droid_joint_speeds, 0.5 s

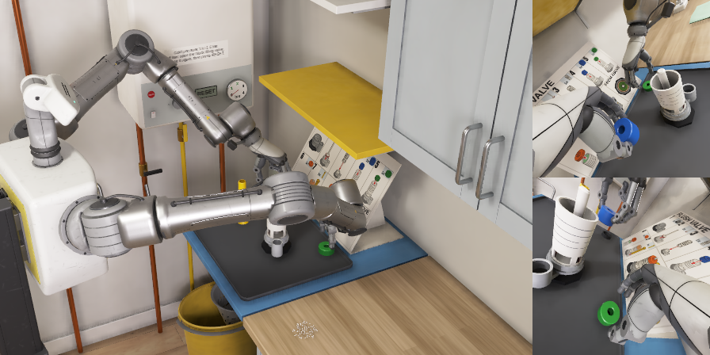R joints 91 49 -125 67 -6 31 102, 753 -187 61, -1 1 -100, 51 86 0, 65, tips 12 10 134, 25 91 136, 7 92 135, -11 44 71. L joints 110 42 -123 100 73 -16 53, 709 28 143, 0 -1 -100, -71 70 -1, 40, tips 14 -22 134, 25 -78 135, 7 -78 136, -11 -45 64. Torso joints 771. Base. Camera -330 -1412 1224, 50 70 -51, 82 -58 0

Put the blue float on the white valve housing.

[0.00, 0.00, 0.00, -0.01, 0.00, 0.00, 0.00, 0.37, 0.000, 0.000, 0.000, 0.000, 0.000, 0.000, 0.000, 0.000, 0.000, 0.000, 0.000, 0.000, 0.29, -0.08, 0.13, 0.14, 0.23, -0.19, 0.10, 0.75, 0.000, 0.000, 0.000, 0.000, 0.000, 0.000, 0.000, 0.000, 0.000, 0.000, -0.002, -0.004, 0.000, 0.000, 0.000, 0.000]
